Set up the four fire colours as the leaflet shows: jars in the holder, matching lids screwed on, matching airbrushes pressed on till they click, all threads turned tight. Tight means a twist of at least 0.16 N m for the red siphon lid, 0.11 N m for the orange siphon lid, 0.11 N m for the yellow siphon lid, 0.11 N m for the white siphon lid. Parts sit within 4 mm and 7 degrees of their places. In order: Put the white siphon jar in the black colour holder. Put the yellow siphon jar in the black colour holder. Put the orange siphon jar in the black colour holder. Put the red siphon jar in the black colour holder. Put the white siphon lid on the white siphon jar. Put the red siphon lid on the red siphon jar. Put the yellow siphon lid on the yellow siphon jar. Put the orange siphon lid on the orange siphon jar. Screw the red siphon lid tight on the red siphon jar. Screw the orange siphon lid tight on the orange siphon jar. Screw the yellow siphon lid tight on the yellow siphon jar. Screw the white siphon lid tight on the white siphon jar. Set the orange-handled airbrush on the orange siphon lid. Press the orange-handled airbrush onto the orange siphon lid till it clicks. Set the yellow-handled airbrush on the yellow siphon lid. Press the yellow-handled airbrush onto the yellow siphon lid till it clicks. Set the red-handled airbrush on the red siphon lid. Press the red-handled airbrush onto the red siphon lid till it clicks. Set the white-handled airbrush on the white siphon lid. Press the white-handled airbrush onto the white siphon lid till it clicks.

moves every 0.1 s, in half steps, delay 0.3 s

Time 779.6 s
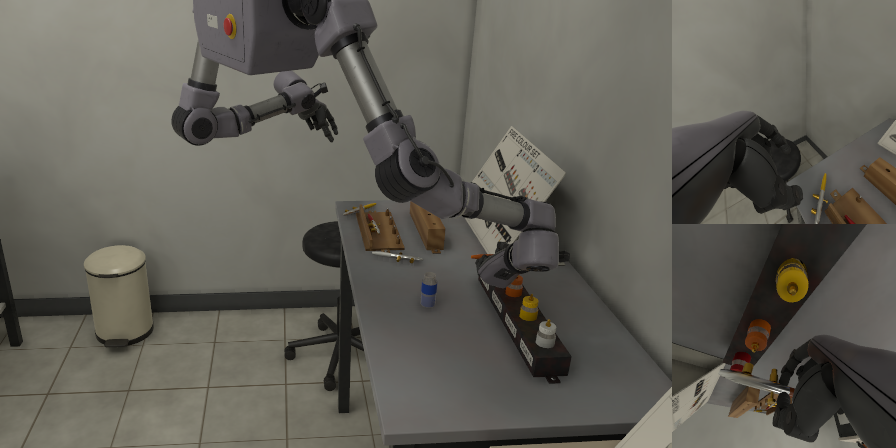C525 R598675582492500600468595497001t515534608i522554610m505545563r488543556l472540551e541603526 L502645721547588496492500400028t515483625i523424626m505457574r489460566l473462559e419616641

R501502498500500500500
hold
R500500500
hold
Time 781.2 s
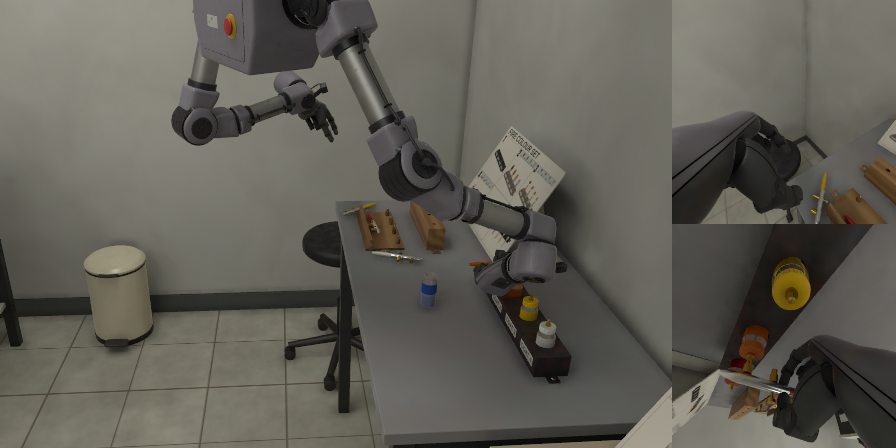C525 R598678582492500600467594497001t515534608i522554610m505545563r488543556l472540551e542604529 L502645721547588496492500400028t515483625i523424626m505457574r489460566l473462559e419616641

hold
hold
hold
hold
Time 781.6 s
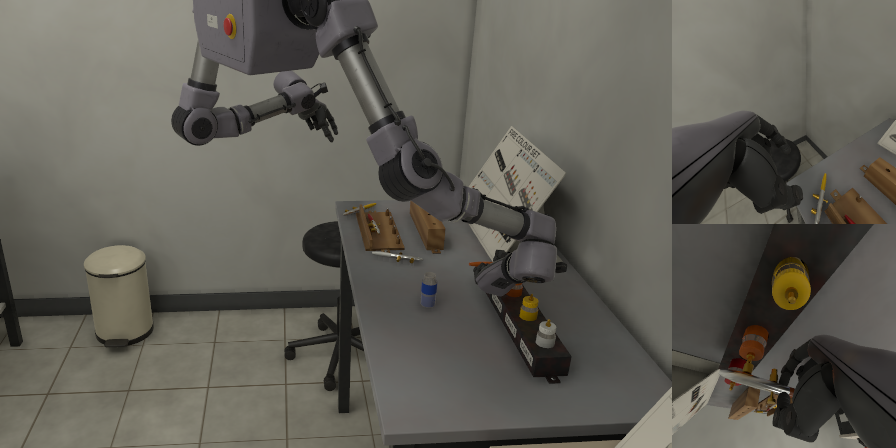C525 R598678582492500600467594497001t515534608i522554610m505545563r488543556l472540551e542604529 L502645721547588496492500400028t515483625i523424626m505457574r489460566l473462559e419616641

hold
hold
hold
hold
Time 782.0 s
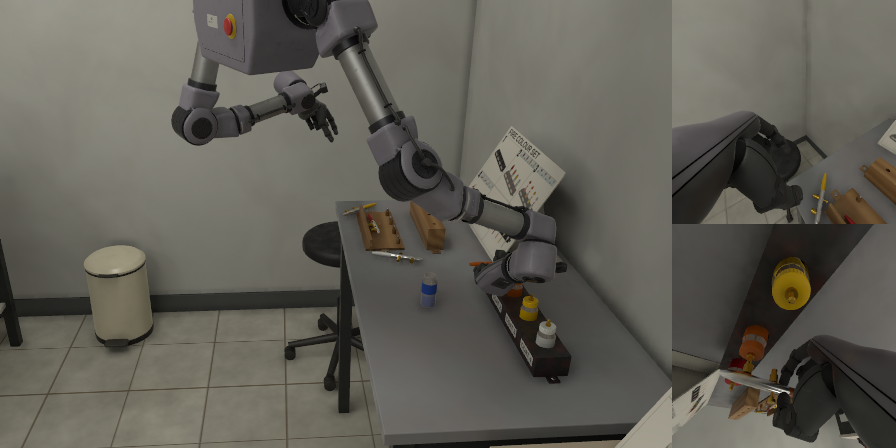C525 R598678582492500600467594497001t515534608i522554610m505545563r488543556l472540551e542604529 L502645721547588496492500400028t515483625i523424626m505457574r489460566l473462559e419616641

hold
hold
hold
hold
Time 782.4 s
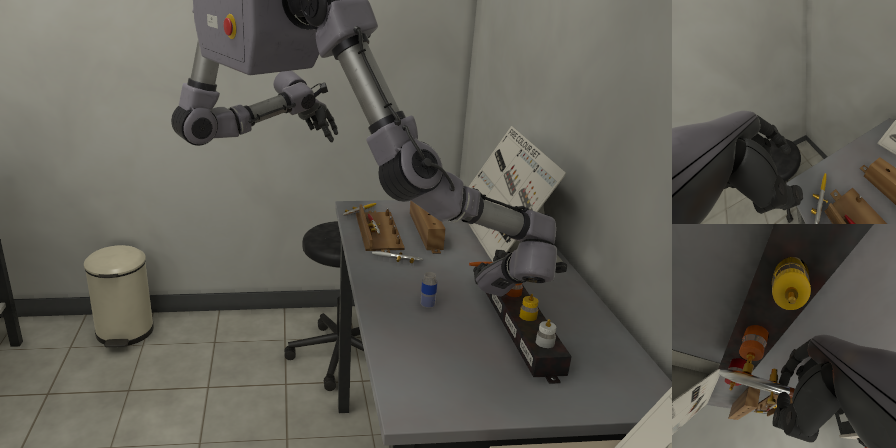C525 R598678582492500600467594497001t515534608i522554610m505545563r488543556l472540551e542604529 L502645721547588496492500400028t515483625i523424626m505457574r489460566l473462559e419616641

hold
hold
hold
hold
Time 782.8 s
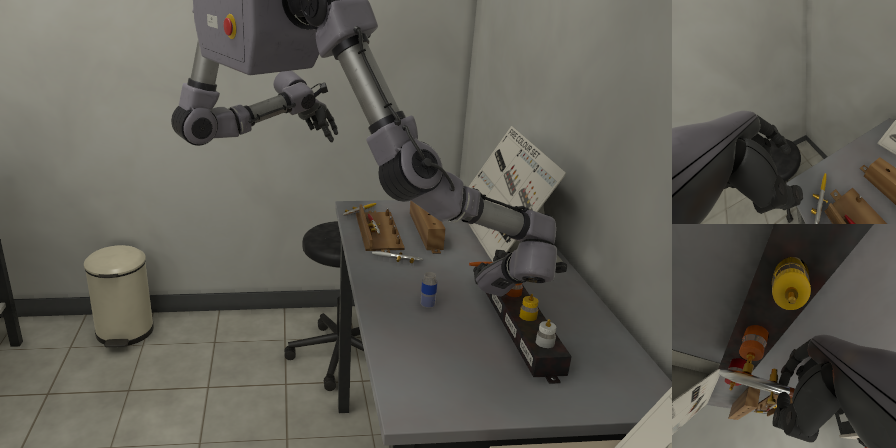C525 R598678582492500600467594497001t515534608i522554610m505545563r488543556l472540551e542604529 L502645721547588496492500400028t515483625i523424626m505457574r489460566l473462559e419616641

hold
hold
hold
hold
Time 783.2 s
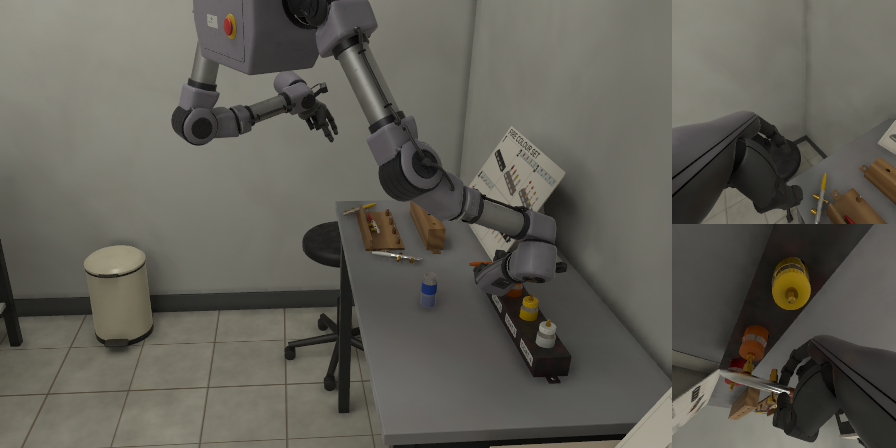C525 R598678582492500600467594497001t515534608i522554610m505545563r488543556l472540551e542604529 L502645721547588496492500400028t515483625i523424626m505457574r489460566l473462559e419616641

hold
hold
hold
hold
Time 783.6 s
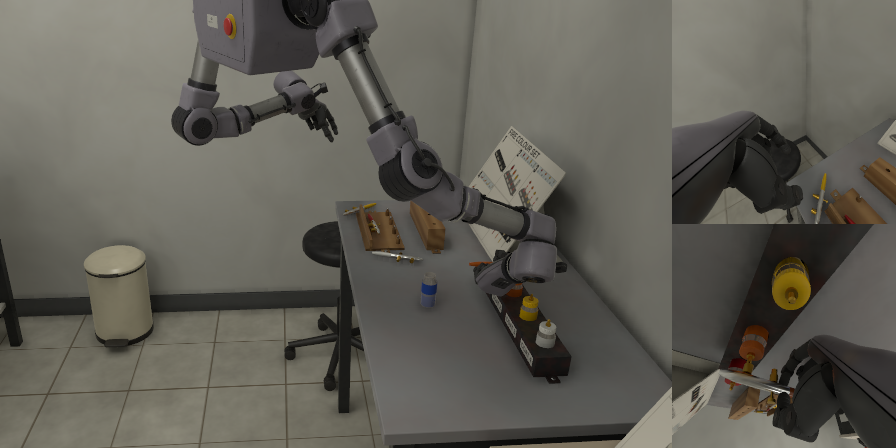C525 R598678582492500600467594497001t515534608i522554610m505545563r488543556l472540551e542604529 L502645721547588496492500400028t515483625i523424626m505457574r489460566l473462559e419616641

hold
hold
hold
hold
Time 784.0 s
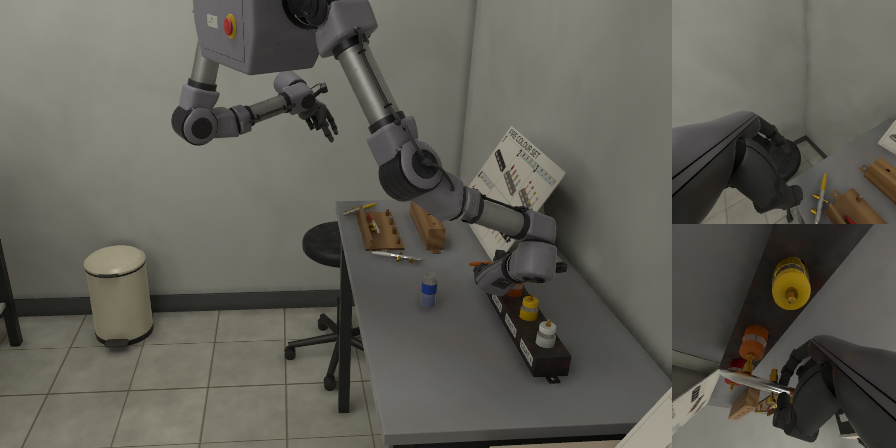C525 R598678582492500600467594497001t515534608i522554610m505545563r488543556l472540551e542604529 L502645721547588496492500400028t515483625i523424626m505457574r489460566l473462559e419616641

hold
hold
hold
hold
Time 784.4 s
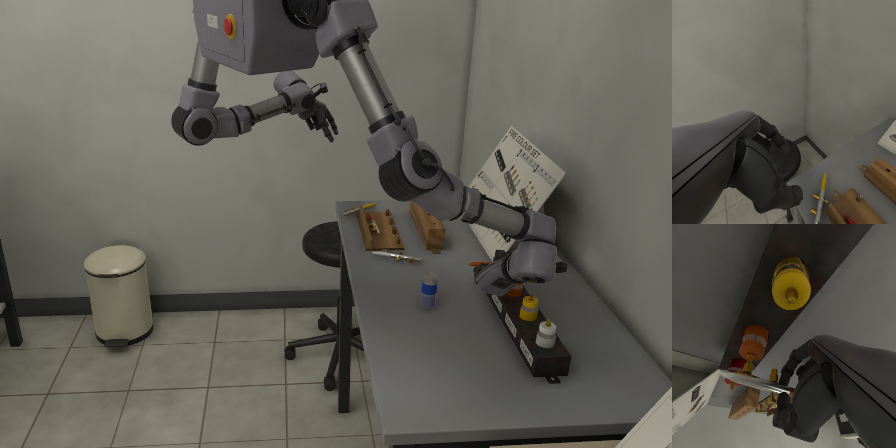C525 R598678582492500600467594497001t515534608i522554610m505545563r488543556l472540551e542604529 L502645721547588496492500400028t515483625i523424626m505457574r489460566l473462559e419616641

hold
hold
hold
hold
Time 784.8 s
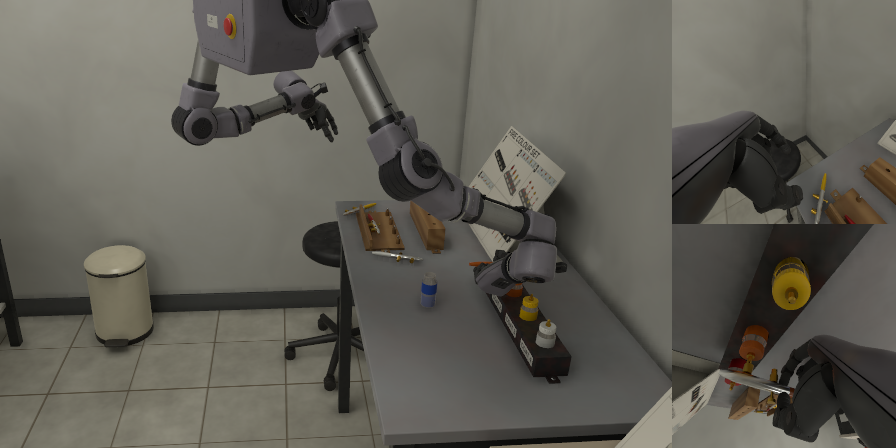C525 R598678582492500600467594497001t515534608i522554610m505545563r488543556l472540551e542604529 L502645721547588496492500400028t515483625i523424626m505457574r489460566l473462559e419616641

hold
Rt502508496i499493497
hold
hold
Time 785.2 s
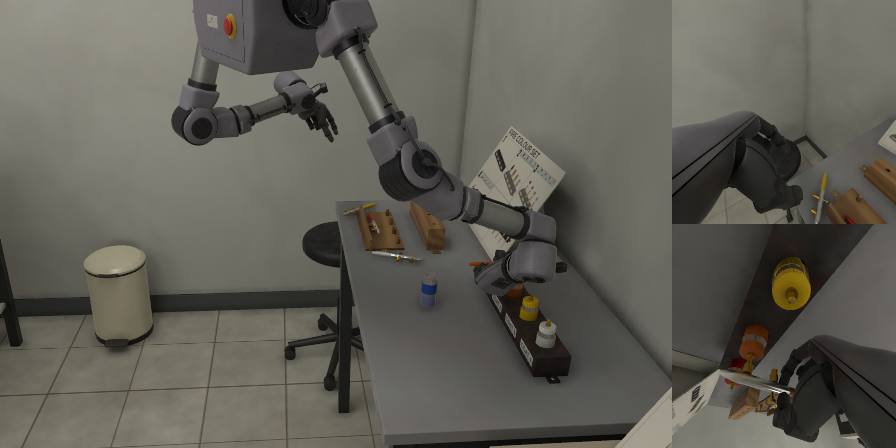C525 R598678582492500600467594497001t515534608i522554610m505545563r488543556l472540551e542604529 L502645721547588496492500400028t515483625i523424626m505457574r489460566l473462559e419616641

hold
Ri499491495
hold
hold
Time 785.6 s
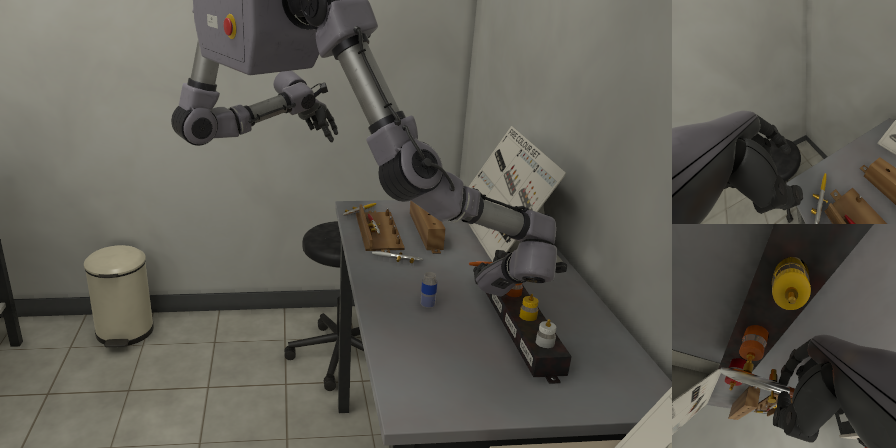C525 R598678582492500600467594497001t515534607i522555611m505545563r488543556l472540551e542604529 L502645721547588496492500400028t515483625i523424626m505457574r489460566l473462559e419616641

hold
hold
hold
hold
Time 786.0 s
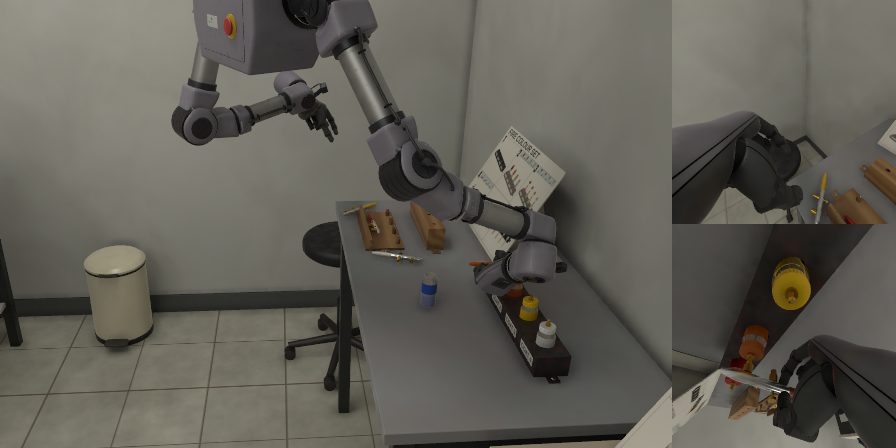C525 R598678582492500600467594497001t515534607i522555611m505545563r488543556l472540551e542604529 L502645721547588496492500400028t515483625i523424626m505457574r489460566l473462559e419616641

hold
hold
hold
hold
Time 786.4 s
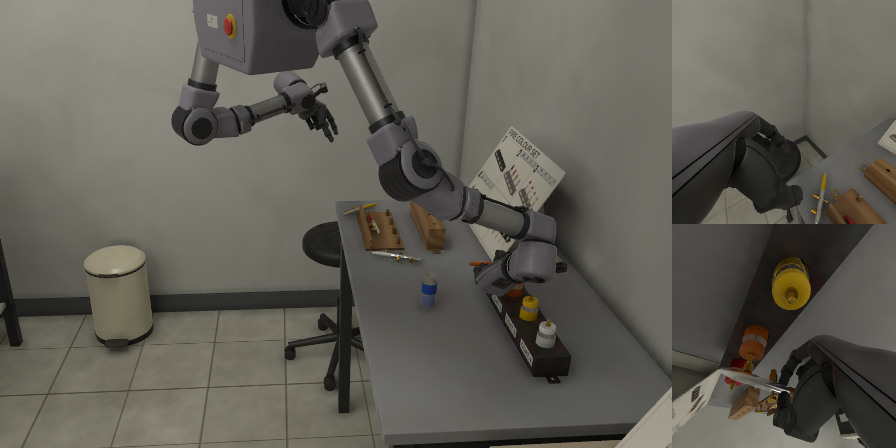C525 R598678582492500600467594497001t515534607i522555611m505545563r488543556l472540551e542604529 L502645721547588496492500400028t515483625i523424626m505457574r489460566l473462559e419616641

hold
hold
hold
hold
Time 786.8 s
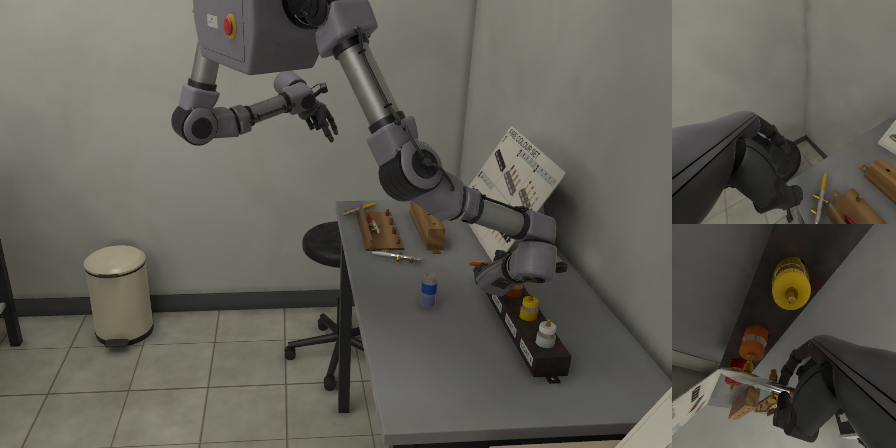C525 R598678582492500600467594497001t515534607i522555611m505545563r488543556l472540551e542604529 L502645721547588496492500400028t515483625i523424626m505457574r489460566l473462559e419616641

Rt502507498i499491494
hold
hold
hold
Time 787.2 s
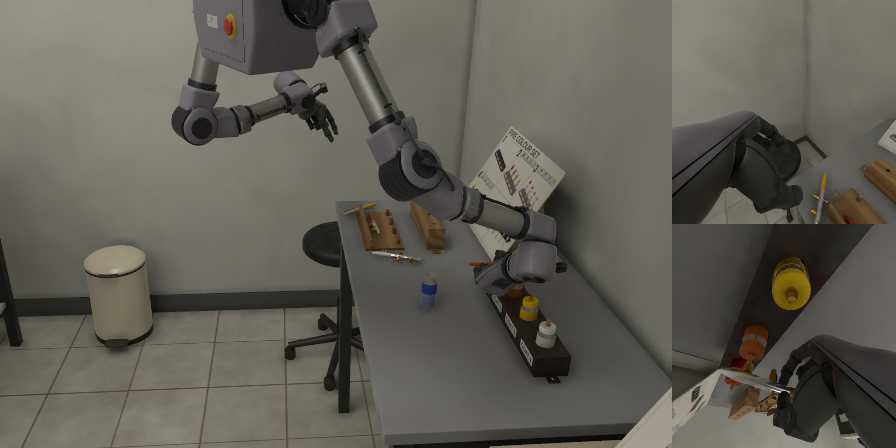C525 R598678582492500600467594497001t515534607i522555611m505545563r488543556l472540551e542604529 L502645721547588496492500400028t515483625i523424626m505457574r489460566l473462559e419616641

hold
hold
hold
hold
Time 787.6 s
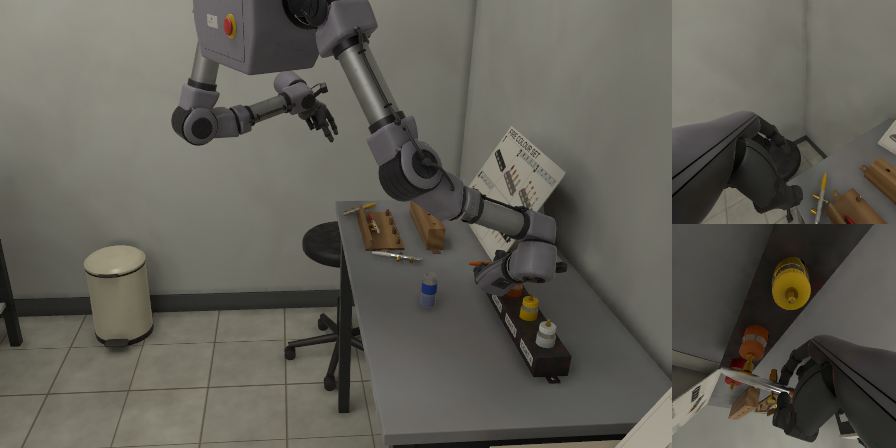C525 R598678582492500600467594497001t515534608i522555610m505545563r488543556l472540551e542604529 L502645721547588496492500400028t515483625i523424626m505457574r489460566l473462559e419616641

hold
hold
hold
hold
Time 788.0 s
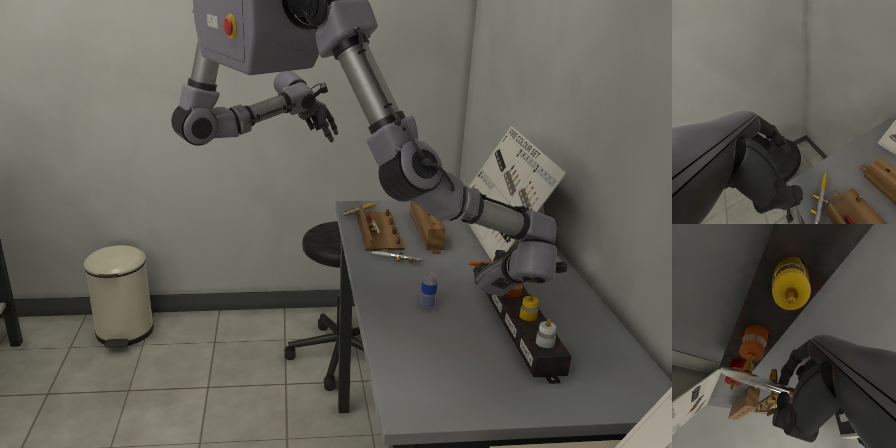C525 R598678582492500600467594497001t515534608i522555610m505545563r488543556l472540551e542604529 L502645721547588496492500400028t515483625i523424626m505457574r489460566l473462559e419616641

R500500500495500497500
R501500498489498494500
R501500498485498494500
R503498499485498494500
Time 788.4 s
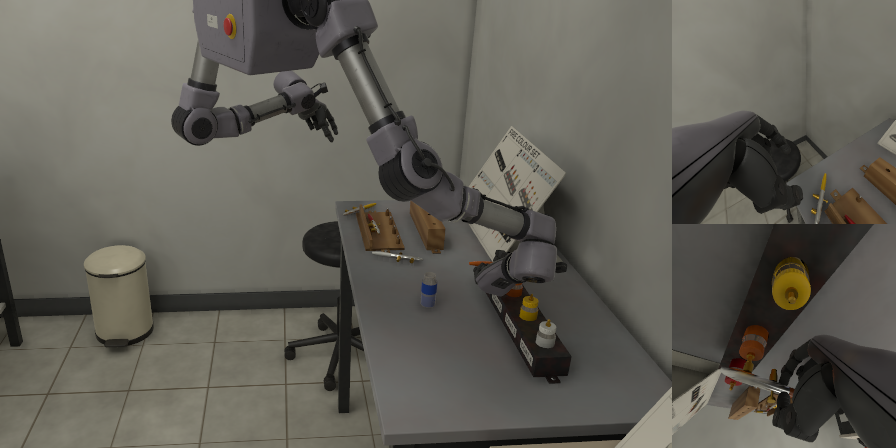C525 R598678583492501600468595496001t515534608i522555610m505545563r488543556l472540551e542604529 L502645721547588496492500400028t515483625i523424626m505457574r489460566l473462559e419616641

R500498500488498493500
R500500500491498495500
R500506500495500497500
R502508501
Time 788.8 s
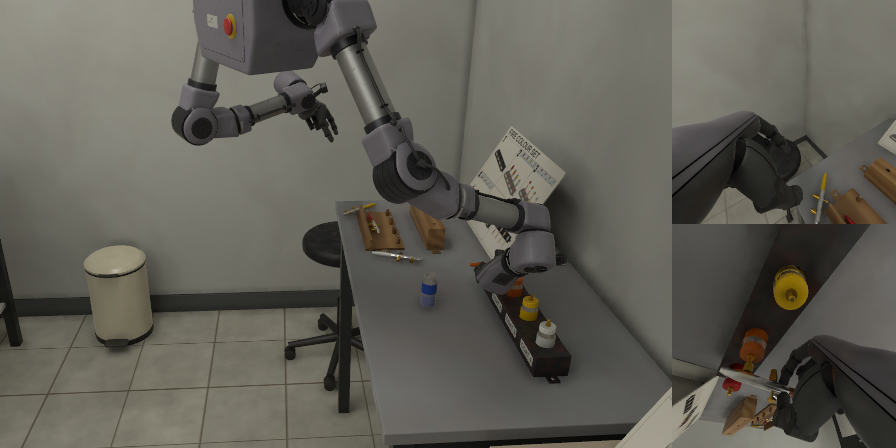C525 R598678582491512599472595486001t515534608i522555610m505545563r488543556l472540551e539604526 L502645721547588496492500400028t515483625i523424626m505457574r489460566l473462559e419616641

R500510500
R500510500
R500510500
R500510500
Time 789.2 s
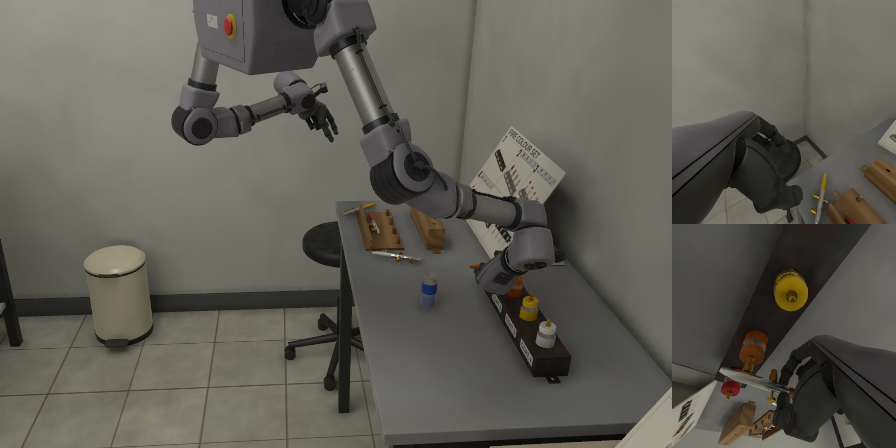C525 R598680582491514599473595484001t515534608i522555610m505545563r488543556l472540551e539604526 L502645721547588496492500400028t515483625i523424626m505457574r489460566l473462559e419616641

hold
hold
hold
hold
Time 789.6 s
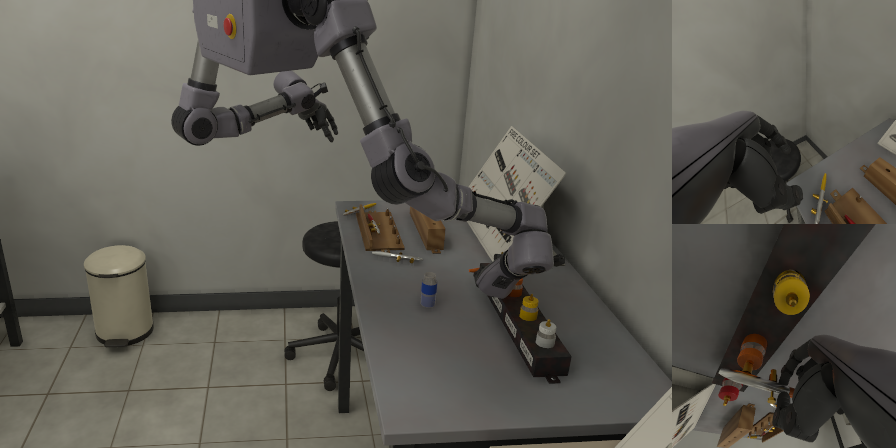C525 R598682582491514599473595484001t515534608i522554610m505545563r488543556l472540551e539605528 L502645721547588496492500400028t515483625i523424626m505457574r489460566l473462559e419616641

hold
hold
Rt501506498i499491493
hold
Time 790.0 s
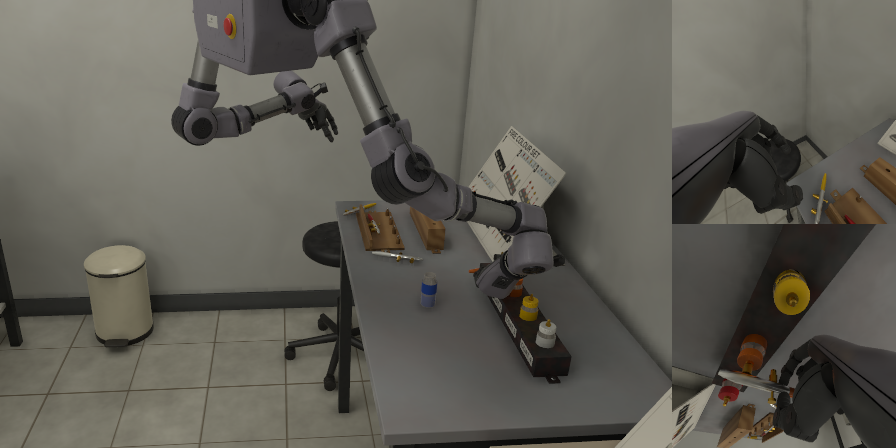C525 R598682582491514599473595484001t515534608i522554610m505545563r488543556l472540551e539605528 L502645721547588496492500400028t515483625i523424626m505457574r489460566l473462559e419616641

hold
hold
hold
hold
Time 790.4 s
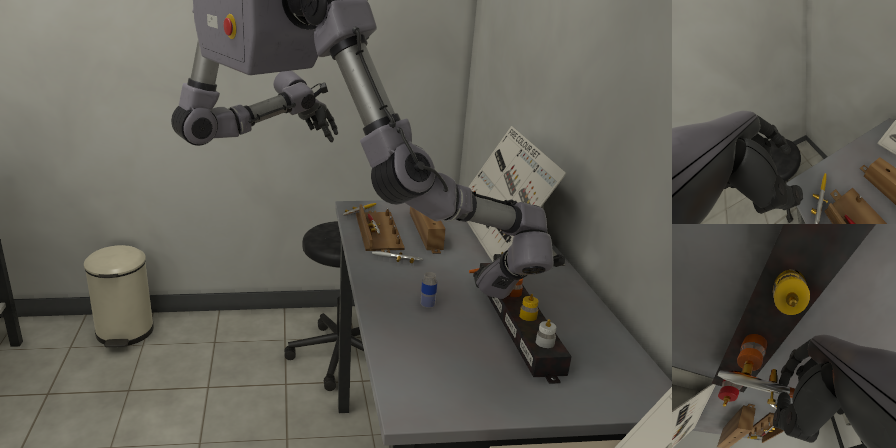C525 R598682582491514599473595484001t515533608i521554609m505545563r488543556l472540551e539605528 L502645721547588496492500400028t515483625i523424626m505457574r489460566l473462559e419616641

hold
hold
hold
hold
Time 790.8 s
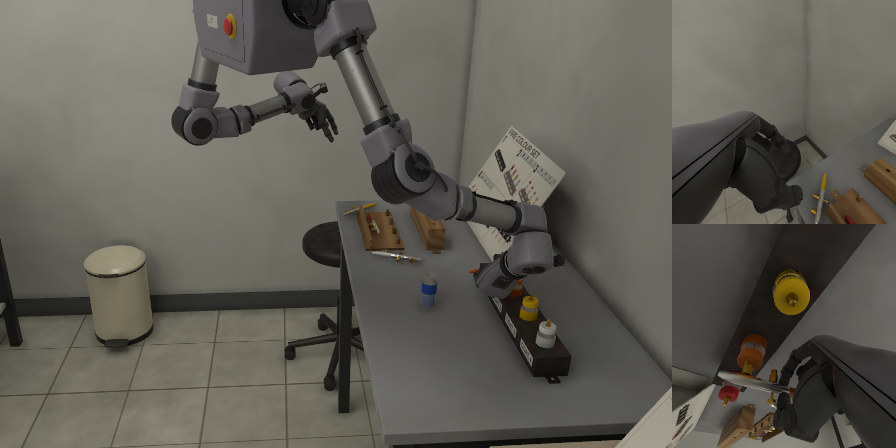C525 R598682582491514599473595484001t515533608i521554609m505545563r488543556l472540551e539605528 L502645721547588496492500400028t515483625i523424626m505457574r489460566l473462559e419616641

hold
hold
hold
hold
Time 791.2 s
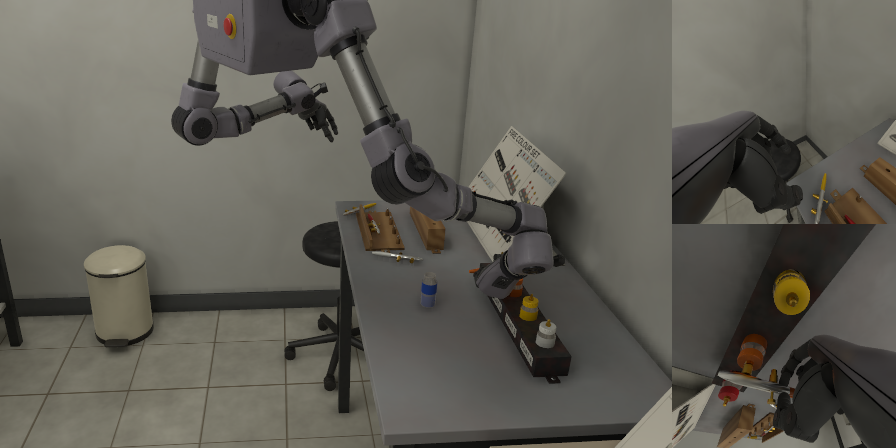C525 R598682582491514599473595484001t515533608i521554609m505545563r488543556l472540551e539605528 L502645721547588496492500400028t515483625i523424626m505457574r489460566l473462559e419616641

Rt502507498i499492495
hold
hold
hold
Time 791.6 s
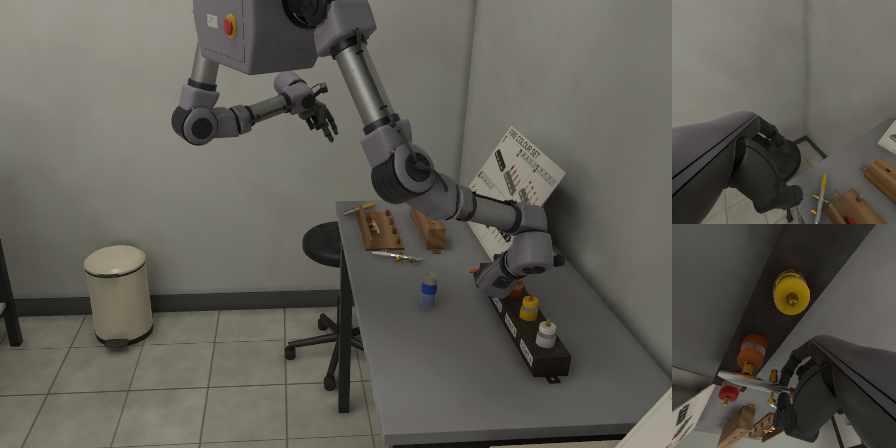C525 R598682582491514599473595484001t515533608i521554609m505545563r488543556l472540551e539605528 L502645721547588496492500400028t515483625i523424626m505457574r489460566l473462559e419616641

R498504499501500494500
R496506500503500486500
R493508501506500481500
R493510501507502479500
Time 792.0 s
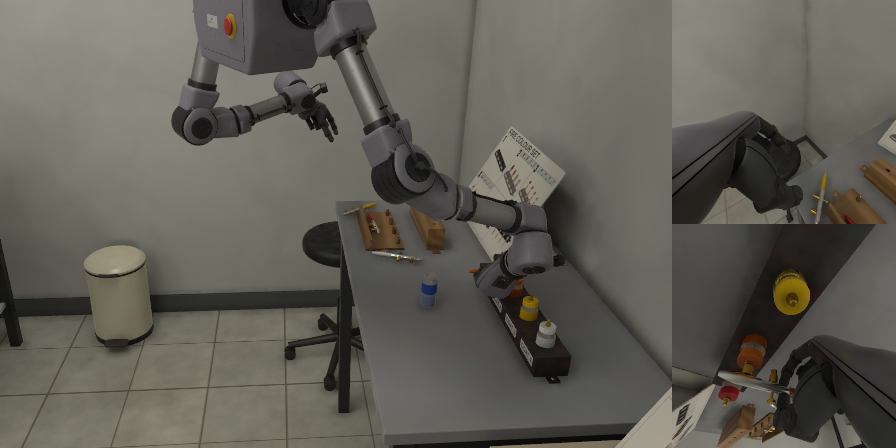C525 R598682582491514599475596484001t515533608i521554609m505545563r488543556l472540551e539605528 L502645721547588496492500400028t515483625i523424626m505457574r489460566l473462559e419616641

R496510500506502481500
R496508500506502485500t502506498i500494496
Rt501502499i500498499
Rt500499500i500501500
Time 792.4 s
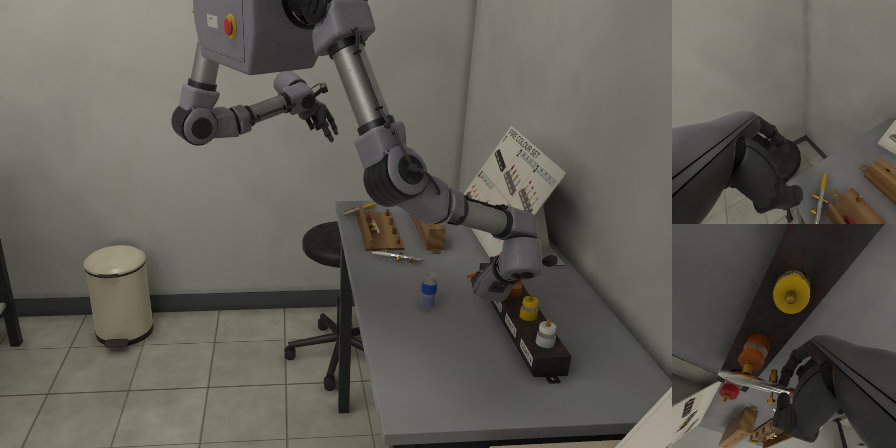C525 R597684582494511599489599489001t515533608i521554609m505545563r488543556l472540551e535606525 L502645721547588496492500400028t515483625i523424626m505457574r489460566l473462559e419616641

hold
Rt500499500i500501500
Rt500499500
Rt500497500i500503500
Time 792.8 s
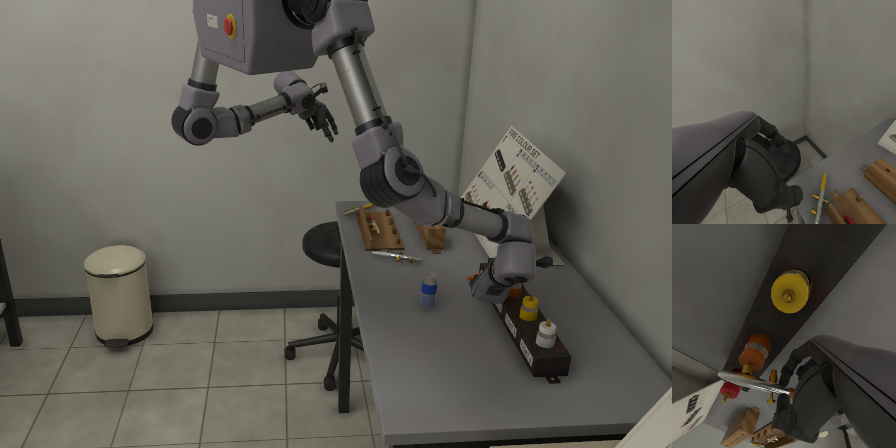C525 R597684582494509599492599490004t515532608i522555610m505545563r488543556l472540551e534606525 L502645721547588496492500400028t515483625i523424626m505457574r489460566l473462559e419616641

Rt501493500i501508499m500499503r500499503l500499502
Rt501492500i501510500m500498507r500498506l501498505
Rt501496500m500498507r500497507l501497505
Rm500499507r500498506l500498506
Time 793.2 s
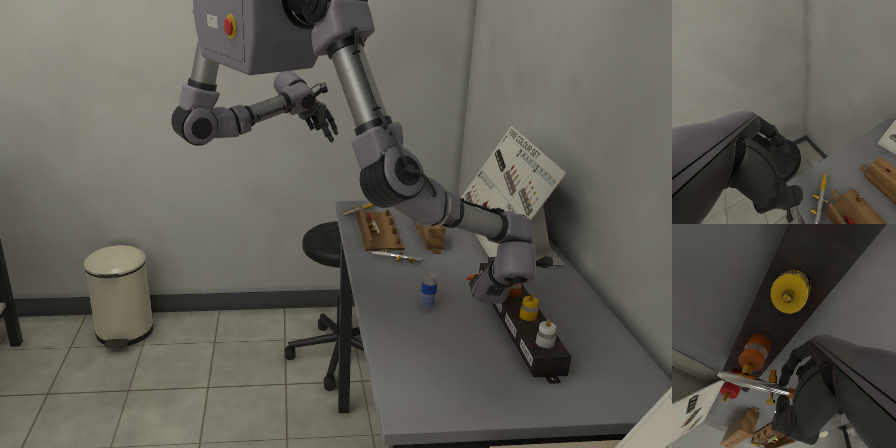C525 R597684582494509599492599490008t515529608i522559610m505545563r488543556l472540551e534606525 L502645721547588496492500400028t515483625i523424626m505457574r489460566l473462559e419616641

Rt500501500m500500505r500499504
Rt500501500l500500503
hold
Rr500500501
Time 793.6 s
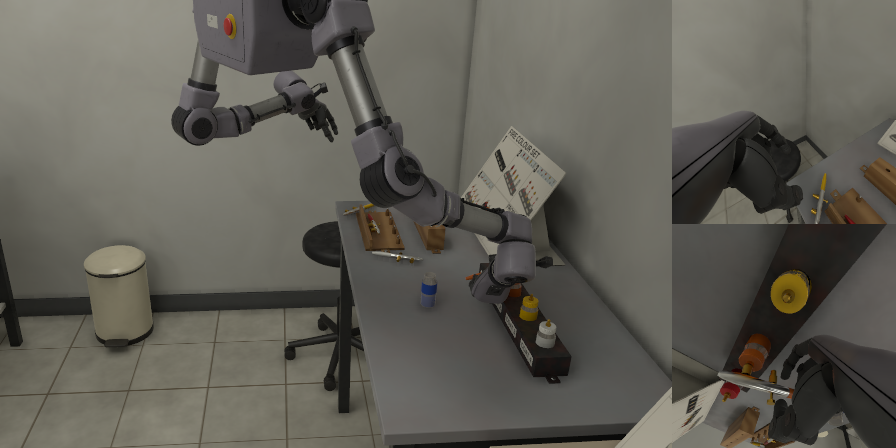C525 R597684582494509599492599490015t516525608i523566610m505543572r489540564l473537558e534606525 L502645721547588496492500400028t515483625i523424626m505457574r489460566l473462559e419616641

hold
Rm500500501
hold
hold
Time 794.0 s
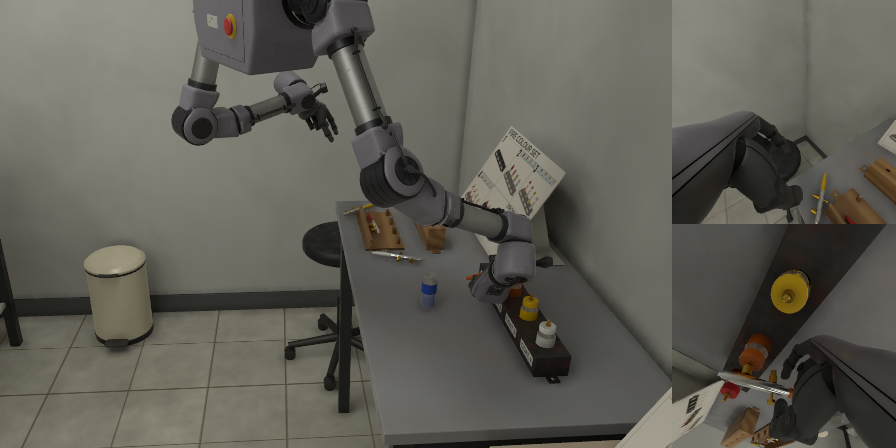C525 R597684582494509599492599490014t516525608i523566610m505543574r489540566l473537559e534606525 L502645721547588496492500400028t515483625i523424626m505457574r489460566l473462559e419616641

hold
hold
hold
hold
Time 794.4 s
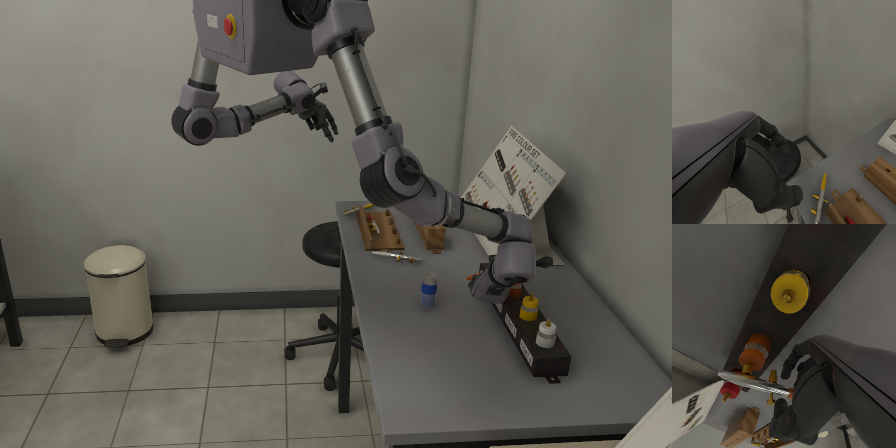C525 R597684582494509599492599490014t516525608i523566610m505543574r489540566l473537559e534606525 L502645721547588496492500400028t515483625i523424626m505457574r489460566l473462559e419616641

hold
hold
hold
hold
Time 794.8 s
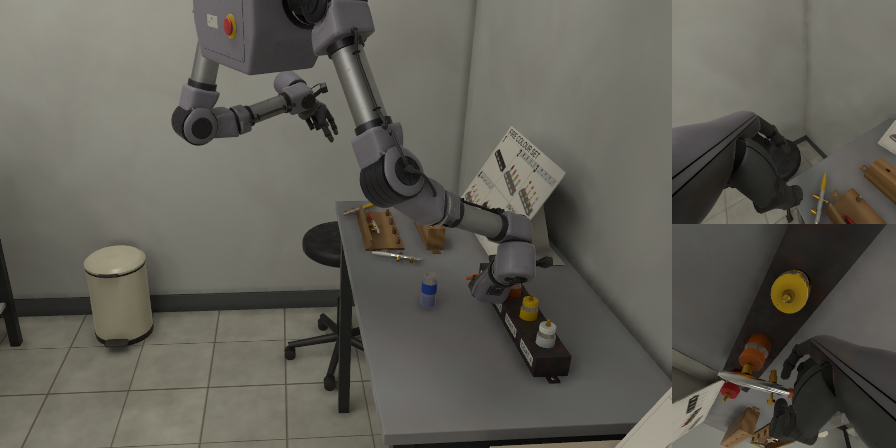C525 R597684582494509599492599490014t516525608i523566610m505543574r489540566l473537559e534606525 L502645721547588496492500400028t515483625i523424626m505457574r489460566l473462559e419616641

hold
hold
hold
hold
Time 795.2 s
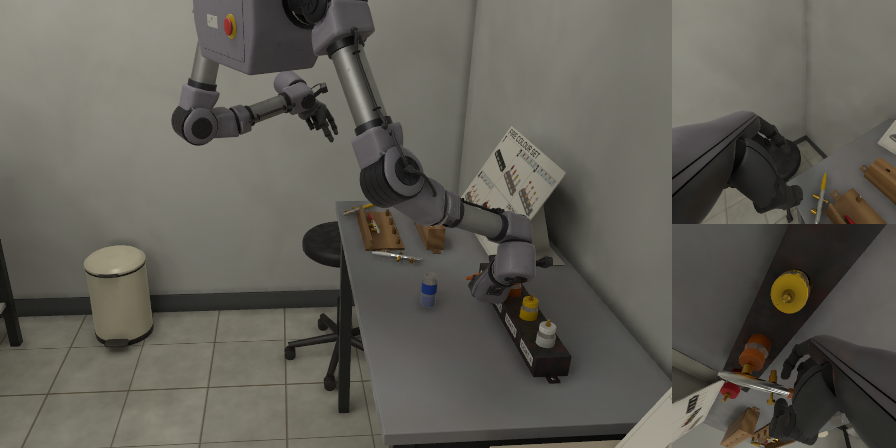C525 R597684582494509599492599490014t516525608i523566610m505543574r489540566l473537559e534606525 L502645721547588496492500400028t515483625i523424626m505457574r489460566l473462559e419616641

hold
hold
hold
hold
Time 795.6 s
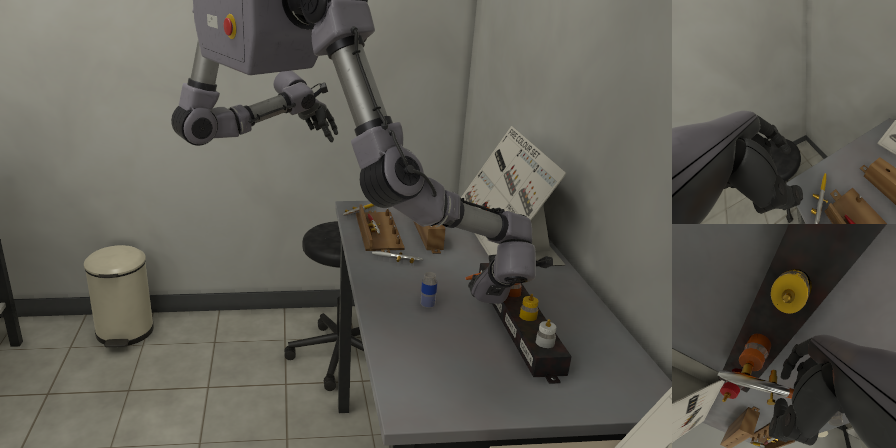C525 R597684582494509599492599490014t516525608i523566610m505543574r489540566l473537559e534606525 L502645721547588496492500400028t515483625i523424626m505457574r489460566l473462559e419616641

R500500500492500498500t500499500i500501500
R499498497483502498500
R499498497474506497500
R498498499470508497500
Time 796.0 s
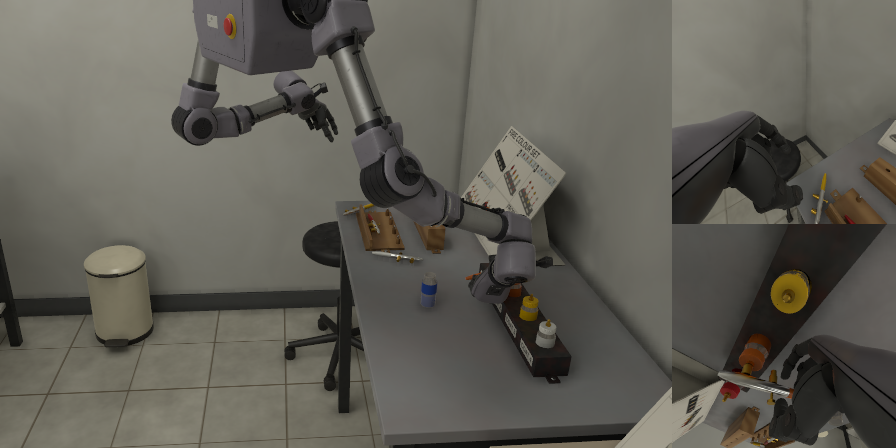C525 R597684582494511599492599488015t516525608i523566610m505543574r489540566l473537559e533606525 L502645721547588496492500400028t515483625i523424626m505457574r489460566l473462559e419616641

R499496502466508495500t500501500
R500496500463508496500
R498496499463508496500
R498494499463510496500
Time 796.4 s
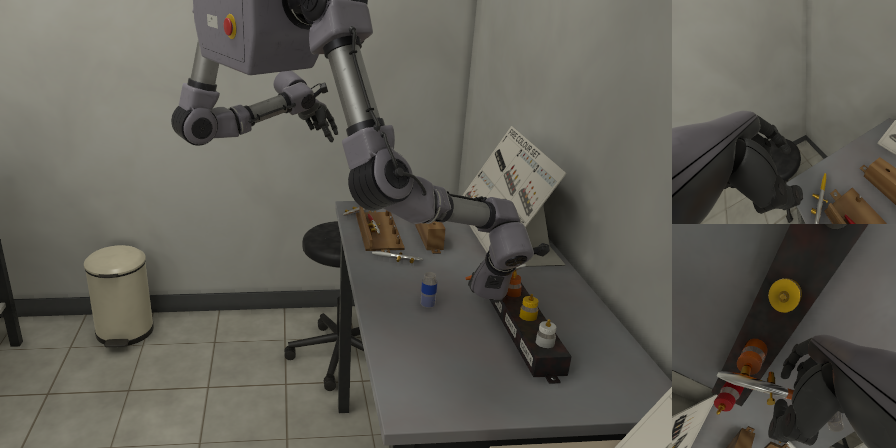C525 R597684582499532595494594468016t516525608i523567610m505543574r489540566l473537559e527607522 L502645721547588496492500400028t515483625i523424626m505457574r489460566l473462559e419616641

R498494499463510496500
R499494497463508496500
R498492499463508496500
R498492499463508496500t500498500i500502500
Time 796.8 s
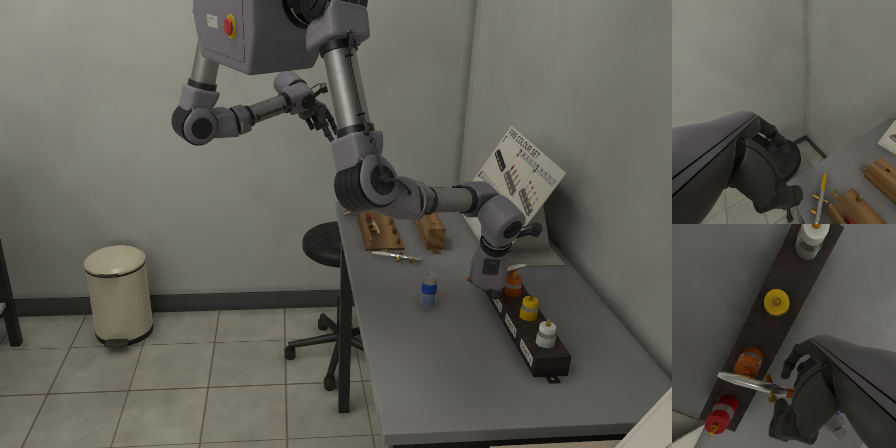C525 R597684581506556582493583444015t516525608i523567610m505543574r489540566l473537559e521610527 L502645721547588496492500400028t515483625i523424626m505457574r489460566l473462559e419616641

R497492501463508496500t500495500i501505500
R497492501463508496500t500491500i501509500
R496490503463508496500t500490503i501510503
R496488503462508498500t500490506i501511507
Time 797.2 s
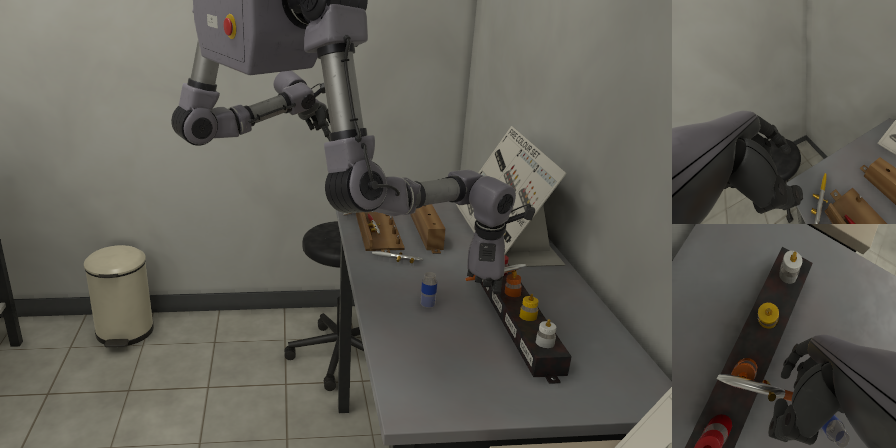C525 R597683579513575564492565425018t516524608i523569610m505543574r489540566l473537559e517615537 L502645721547588496492500400028t515483625i523424626m505457574r489460566l473462559e419616641

R502488505461506497500t500489512i501510511
R510486507462500495500t500490513i501510512
R519484510463492496500t500489509i501510508
R527482512465488497500t500489504i501509504
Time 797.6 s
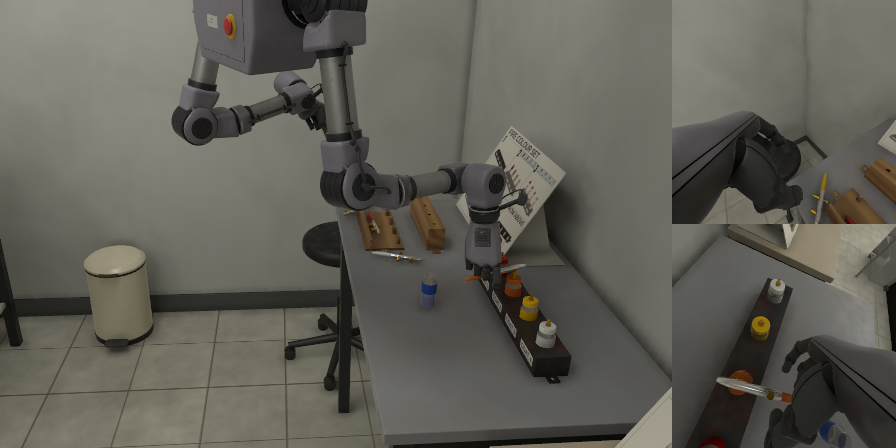C525 R597680578518589541489544411037t515511615i524583617m505543574r489540566l473537559e515619551 L502645721547588496492500400028t515483625i523424626m505457574r489460566l473462559e419616641

R534480514466484495500t500490501i501510501
R535478515466482495500t500489500i501510500
R536476513466484495500t500491499i501508499
R534474514469486495500
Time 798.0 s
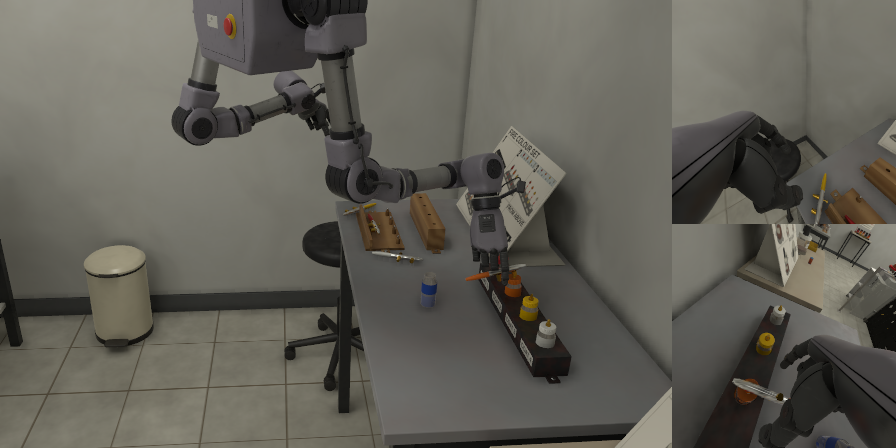C525 R602677580519596519498520402058t515497624i525597626m505543574r489540566l473537559e518619564 L502645721547588496492500400028t515483625i523424626m505457574r489460566l473462559e419616641

R527478510478488495500
R517486507484490496500
R508494502
hold
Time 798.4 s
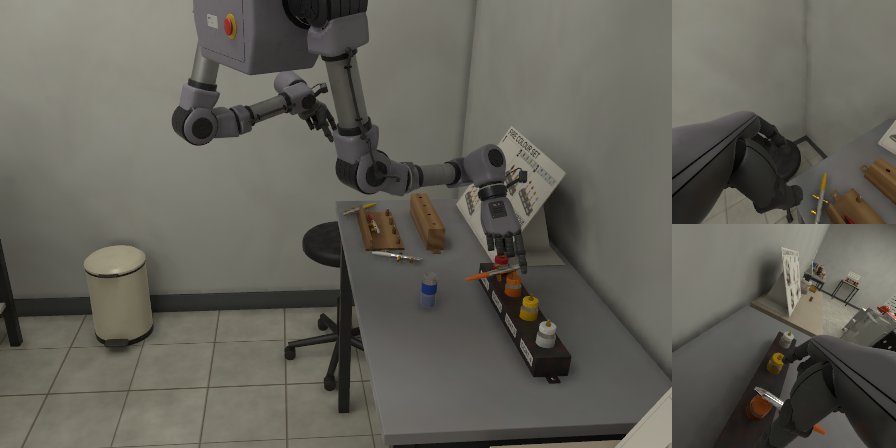C525 R609672582521598501509499400071t515488623i526605625m505543574r489540566l473537559e523618573 L502645721547588496492500400028t515483625i523424626m505457574r489460566l473462559e419616641

R500500500500500500500
R500500500
hold
hold
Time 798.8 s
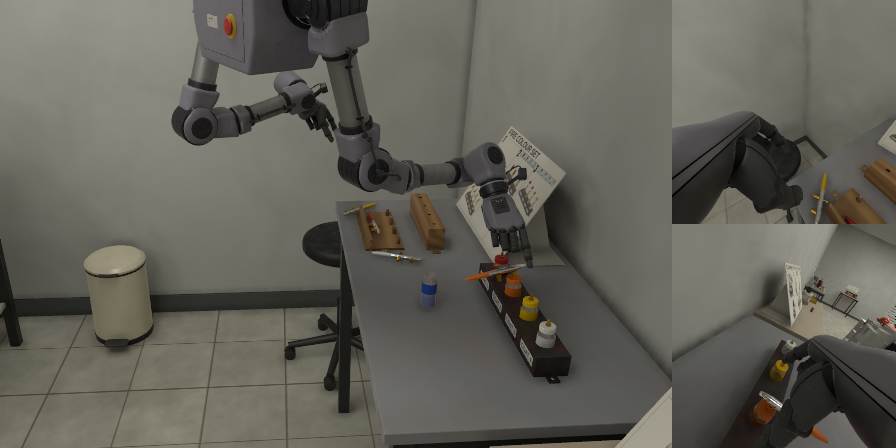C525 R610671582522597498511495401071t515488623i526605625m505543574r489540566l473537559e523618574 L502645721547588496492500400028t515483625i523424626m505457574r489460566l473462559e419616641

Rm500500506
Rm500507526
Ri500501500m500532545
Rm500556543
